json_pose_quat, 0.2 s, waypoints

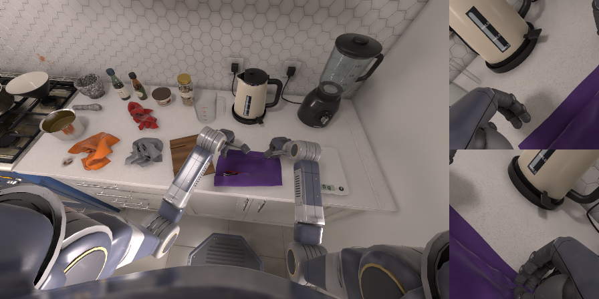R 507 -172 446, 0 0 -100, 98 22 0, 0, tips 16 45 121, 21 58 124, 4 59 124, -13 57 121, -28 59 109. L 499 35 479, 0 0 -100, -98 22 0, 51, tips 15 -14 124, 24 -80 125, 7 -80 125, -10 -40 66, -22 -39 59. Base. Head 6 57. Camera 102 6 1095, 54 5 -84, 10 -100 0
{"right": {"position": [0.507, -0.172, 0.446], "rotation": [0.002, -0.626, -0.780, 0.001], "gripper": 0.000, "thumb": [0.016, 0.045, 0.121], "index": [0.021, 0.058, 0.124], "middle": [0.004, 0.059, 0.124], "ring": [-0.013, 0.057, 0.121], "little": [-0.028, 0.059, 0.109]}, "left": {"position": [0.499, 0.035, 0.479], "rotation": [0.002, 0.625, -0.781, 0.001], "gripper": 0.051, "thumb": [0.015, -0.014, 0.124], "index": [0.024, -0.080, 0.125], "middle": [0.007, -0.080, 0.125], "ring": [-0.010, -0.040, 0.066], "little": [-0.022, -0.039, 0.059]}, "base": [0.000, 0.000, 0.000], "head": [0.098, 0.999]}

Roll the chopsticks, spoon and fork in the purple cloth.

{"right": {"thumb": [0.016, 0.048, 0.120], "index": [0.021, 0.055, 0.123]}, "left": {"position": [0.497, 0.035, 0.480], "rotation": [0.003, 0.625, -0.781, -0.006], "gripper": 0.055, "thumb": [0.015, -0.012, 0.124], "index": [0.024, -0.081, 0.125], "middle": [0.006, -0.082, 0.125], "little": [-0.021, -0.039, 0.059]}}
